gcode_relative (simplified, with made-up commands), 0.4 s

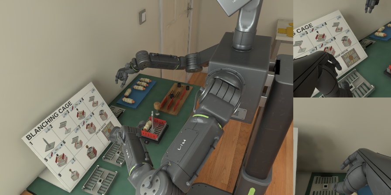R 626 -75 206, 21 44 -87, 91 -42 1, 21, tips 12 16 104, 13 63 105, 5 37 62, -8 34 55, -18 33 50. L 448 205 130, 7 -36 -93, -98 17 -14, 18, tips 14 -18 91, 14 -61 92, 5 -36 62, -8 -34 55, -18 -33 50. Base. Camera 15 759 855, 38 -71 -59, -90 -44 -5

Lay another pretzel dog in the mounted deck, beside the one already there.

T1 G91 G1 X-4.8 Y-47.2 Z-8.7 A-2.7 B9.0 C-14.3 S21.3
T2 G91 G1 X0.0 Y0.0 Z0.0 A0.0 B0.0 C0.0 S18.5
